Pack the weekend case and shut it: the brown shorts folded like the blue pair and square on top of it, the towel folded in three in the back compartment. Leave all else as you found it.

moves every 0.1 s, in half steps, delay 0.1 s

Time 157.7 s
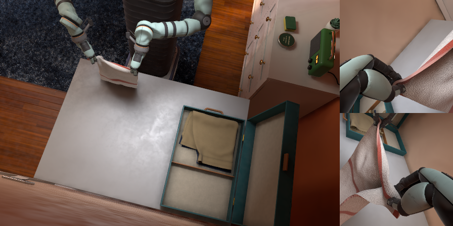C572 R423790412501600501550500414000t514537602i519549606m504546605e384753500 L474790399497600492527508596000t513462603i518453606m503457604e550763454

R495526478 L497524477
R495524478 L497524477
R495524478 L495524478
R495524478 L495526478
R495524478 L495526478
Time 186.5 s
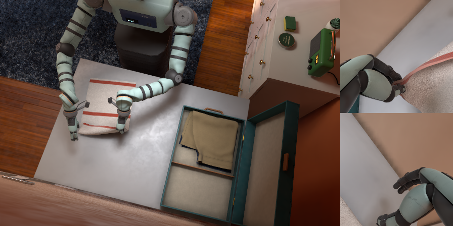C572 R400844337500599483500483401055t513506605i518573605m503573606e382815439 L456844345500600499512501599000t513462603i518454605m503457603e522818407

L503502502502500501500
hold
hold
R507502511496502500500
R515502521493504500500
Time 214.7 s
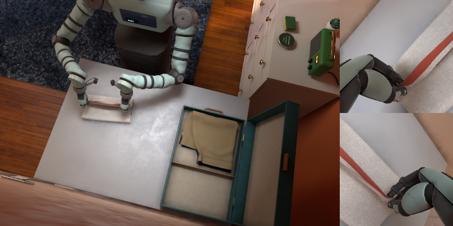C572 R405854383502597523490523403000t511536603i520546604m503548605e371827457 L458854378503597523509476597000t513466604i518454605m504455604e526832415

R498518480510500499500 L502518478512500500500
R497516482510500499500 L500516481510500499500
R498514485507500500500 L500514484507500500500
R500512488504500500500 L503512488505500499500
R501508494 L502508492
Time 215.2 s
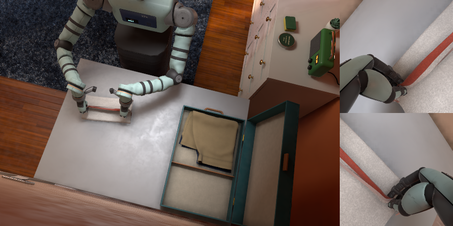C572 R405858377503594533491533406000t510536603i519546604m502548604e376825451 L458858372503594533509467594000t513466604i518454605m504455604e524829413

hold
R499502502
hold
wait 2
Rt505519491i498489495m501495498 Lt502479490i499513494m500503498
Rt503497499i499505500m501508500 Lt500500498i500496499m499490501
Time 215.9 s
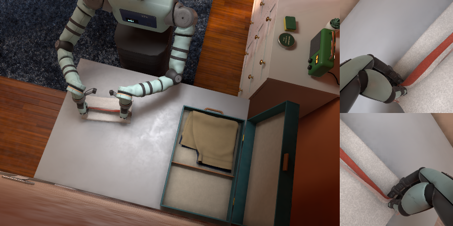C572 R405859376503594534491534406000t510536603i519546604m502548604e376825450 L458859371503594534509465593000t513466604i518454605m504455604e523828413

Rt503478502i499519501m501516501 Lt499519501i500482501m499481502
Rt503474502i499522501m501515501 Lt499524500i500480500m500483501
Rt502475501i499520500m501515500 Lt500524501i500480500m500484501
Rt500488500i500508500m500508500 Lt500512500i500491500
Rt500497500m500504500 Lt500504500i500497500m500495500
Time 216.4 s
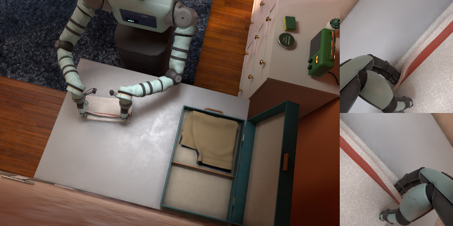C572 R405859376503594534491534406044t513511605i517569605m504566605e376825450 L458859371504594534509465593043t513489604i518432605m503435605e523828413

hold
Rt500501500i500499500 Lt500499500i500501500
L502502501
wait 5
L501500503
hold
hold
R501494491t500498500i500501500m500502500 L500496493499500502500
R501488482497500501500t500495500i500505500m500505500 L500488484496500502500
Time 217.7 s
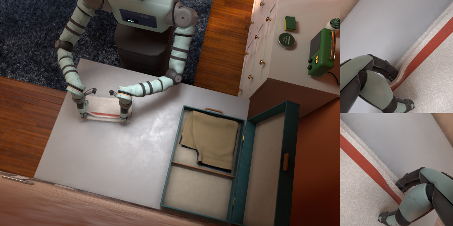C572 R405859375503594534491534406045t513511605i518569605m504568605e376825450 L458859371503594534509466593045t513490604i518432605m503432605e523828413

R501484479493500500500 L501484479493500500500
R501480479490498501500 L499480478490500501500
R500476484486492501500i500501500 L499472483486504503500
R502474489481484500500 L500466488482508503500
R500476496480482502500 L501466498479510504500
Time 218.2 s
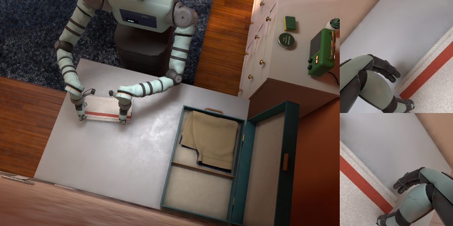C572 R405853369502597525495525403055t513506605i518573605m503573605e377823448 L457853365502597525512475596045t513490604i518432605m503432605e523825411

R500480500480480502500 L503468507479512504500
R501488503485478498500 L504472516482514503500
R501494505492474498500 L503478525485518505500
R502498508495472497500 L504484533487520506500
R501502510495474497500 L505486538485520505500
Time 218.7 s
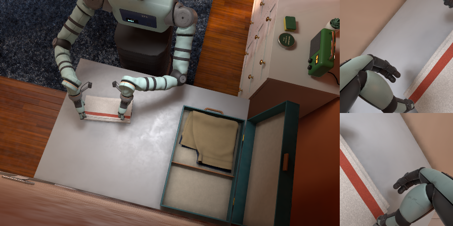C572 R404849369498599512517512402055t513506605i518573605m503573605e373824452 L457845368500600507526493596045t513490604i518432605m503432605e529826411

R500502512495474497500 L506486541485518505500
R500502512495474497500 L507486539487518506500
R501504510495474497500 L507488539487520506500
R501502510495472497500 L505488538487520506500e529500502
R503502511495472497500 L505488538487520506500
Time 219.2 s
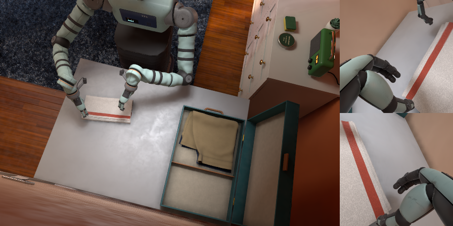C572 R404850372499600506542506409055t513506605i518573605m503573605e371825456 L458840379495600493544508590045t513490604i518432605m503432605e537831414

R503502511495474497500 L505488538487518506500
R500502512495474497500 L504490540487518506500
R500504512495474497500 L504490540489520507500
R501504510495474497500 L502494539491522506500
R501504510495472497500 L499496539495522509500
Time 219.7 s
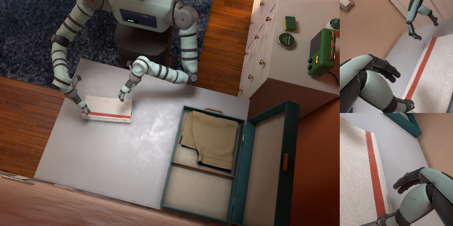C572 R404850374501600501564500423055t513506605i518573605m503573605e370826458 L459837389486597483558522578045t513490604i518432605m503432605e545833416

R501506510497472498500 L499500539495522509500
R503506511497474498500 L498500538495524509500
R501508510497474498500 L498500538495524509500
R501512510497472498500 L497500540495522509500
R501514510499472497500 L497500540496522507500
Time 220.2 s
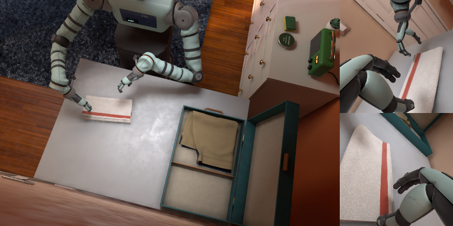C572 R404852376504600497582496442055t513506605i518573605m503573605e370827459 L457836399475595481572531562045t513490604i518432605m503432605e552834419

R501516510499474497500 L499500539496524507500
R501516510499474497500 L499500539495524509500
R501514510499472497500 L498500538495522509500
R501514510499472497500 L498500538495522509500
R501514510499474497500 L498500538495522509500
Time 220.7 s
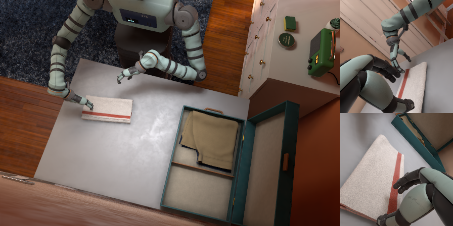C572 R404856379507600498594492466055t513506605i518573605m503573605e371827457 L456835410464592483581540543045t513490604i518432605m503432605e558836423

R502514508499476497500 L498500534495522509500
R502512508498478499500 L498500529496520507500
R500510507498484499500 L499500525497514505500
R501508505498488499500 L499502521498510503500
L499502513
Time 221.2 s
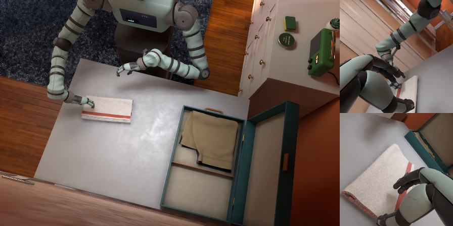C572 R404859381510599498598490486055t513506605i518573605m503573605e373826454 L455834418456589486584546527045t513490604i518432605m503432605e562836425

R502502501500498500500
hold
hold
R501504503
R499510502
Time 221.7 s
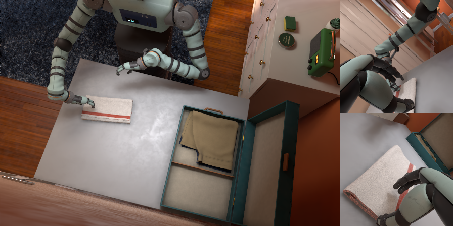C572 R405859381510599498599490488055t513506605i518573605m503573605e374826453 L455834419455588487585547526045t513490604i518432605m503432605e562836425

R499516502
R497524501502498501500
R497528498
R498524499
R499520502
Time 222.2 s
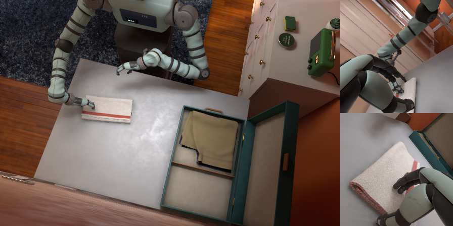C572 R404865380510599500599490489055t513506605i518573605m504573605e376827453 L455834419455588487585547526045t513490604i518432605m503432605e562836425

hold
R499504502
hold
R500506500m500499500
hold
R501508503i500499500
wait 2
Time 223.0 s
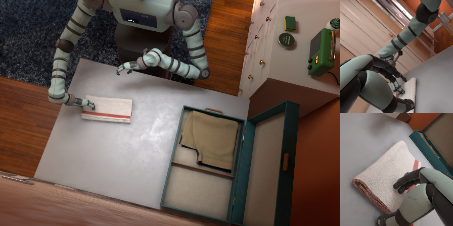C572 R404866380510599499599489489055t513506605i518573605m503573605e376828453 L455834419455588487585547526045t513490604i518432605m503432605e562836425

hold
Rt500502500i500498500
Rt501511500i500492500m500496500
Rt501521498i500486499m500493499
Rt502526495i500482498m500490499
Rt501515497i500486499m500491500
R497508501t500502500i500492500m500494501
Rt499495502i500497500m500497501
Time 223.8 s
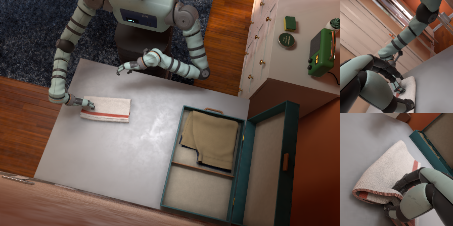C572 R404866380511599499599489489021t514529602i518561605m504564604e376828453 L455834419455588487584547526045t513490604i518432605m503432605e562836425

Rt499490502i500501500m500501501
Rt499488502i500505501m500503501
Rt499488501i500506501m500503501
Ri500506501m500503501
Rt500496500i500506500m500503501
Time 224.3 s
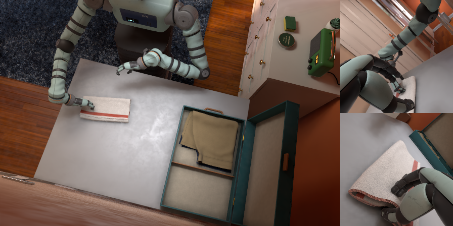C572 R404866380511599499599489489035t513516604i518563605m504565605e376828453 L455834419455588487585547526045t513490604i518432605m503432605e562836425

Ri500506500
hold
R501508503t500502500i500502500m499500501
Rt500505500i500498500m500499500
Rt501512499i500493500m500497500
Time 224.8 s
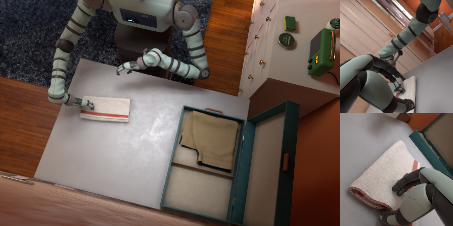C572 R403866380511599499599489489041t513513604i518566605m503566605e376828453 L455834419455588487585547526045t513490604i518432605m503432605e562836425

Rt501517497i500489499m500495499
Rt502524493i500483496m500491498
Rt501517495i500485497m500491499
Rt501510497
Rt500500501i499494500
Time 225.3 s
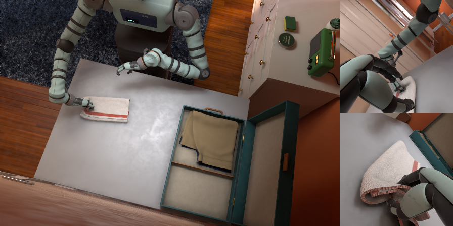C572 R404866380511599499599489489009t514535600i518555604m504558603e376828453 L455834419455588487584547526045t513490604i518432605m503432605e562836425

R499510502t500499501
Rt500497502i500497500
Rt500500501i500495499m500497500
R496510502i500496499
Rt501508498i500492498m500495500
Rt501513495i499488496m500493499
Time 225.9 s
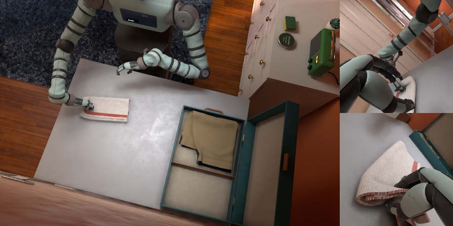C572 R404866380511599499599489489010t514532602i518553604m504556604e376828453 L455834419455588487584547526045t513490604i518432605m503432605e562836425

Rt502520491i499483494m500490498
Rt502521489i499482493m500490497
Rt503521489
Rt503521489i500482493m501490497
Rt503521489
Rt503522489i499481492
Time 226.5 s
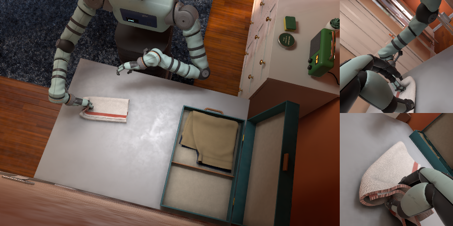C572 R404866380511599499599489489005t514535602i518551604m503553604e376828453 L455834419455588486584547526045t513490604i518432605m503432605e562836425

R498510503t502523488i497481492m500490496
Rm500489496
hold
R498510503
Rt502524487
Ri497481491
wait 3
R497508501
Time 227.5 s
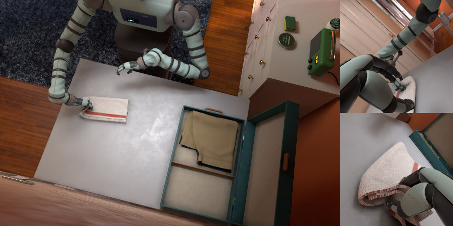C572 R404865380510599499599490489004t514534602i517550605m504552604e376828453 L455834419455588487584547526045t513490604i518432605m503432605e562836425

hold
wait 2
R502498501499500497500
R504492500
R509486501500500496500
R511476502498498492500
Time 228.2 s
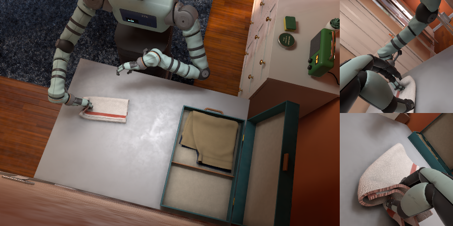C572 R404864380512599499599488489004t513534602i516550605m504551604e376828453 L455834419455588487585547526045t513490604i518432605m503432605e562836425

R512470503497498489500
R513468501500500488500
R516468500500500488500
R519468500497500489500
R520468498498500492500
